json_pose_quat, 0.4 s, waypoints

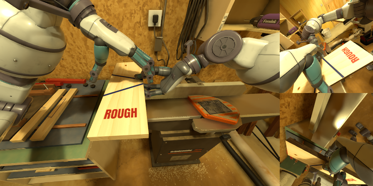R 560 1 1064, -1 100 0, -4 0 -100, 13, tips 21 39 153, 29 72 155, 5 74 154. L 515 58 1095, 0 1 -100, -1 100 1, 119, tips 22 32 141, 30 -149 140, 6 -148 143. Base. Head 0 40. Camera 258 0 1260, 77 0 -64, 0 -100 0
{"right": {"position": [0.560, 0.001, 1.064], "rotation": [0.707, -0.707, 0.010, 0.018], "gripper": 0.013, "thumb": [0.021, 0.039, 0.153], "index": [0.029, 0.072, 0.155], "middle": [0.005, 0.074, 0.154]}, "left": {"position": [0.515, 0.058, 1.095], "rotation": [0.001, -0.004, 1.000, 0.004], "gripper": 0.119, "thumb": [0.022, 0.032, 0.141], "index": [0.030, -0.149, 0.140], "middle": [0.006, -0.148, 0.143]}, "base": [0.000, 0.000, 0.000], "head": [-0.001, 0.699]}

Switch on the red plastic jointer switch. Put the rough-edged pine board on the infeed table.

{"right": {"position": [0.559, -0.028, 1.066], "rotation": [0.704, -0.710, -0.001, 0.017], "gripper": 0.000, "thumb": [0.026, 0.073, 0.140], "index": [0.029, 0.049, 0.145], "middle": [0.007, 0.062, 0.149]}, "left": {"position": [0.507, 0.124, 1.133], "rotation": [0.001, -0.161, 0.987, 0.004], "index": [0.030, -0.148, 0.142], "middle": [0.006, -0.149, 0.143]}, "head": [-0.002, 0.699]}
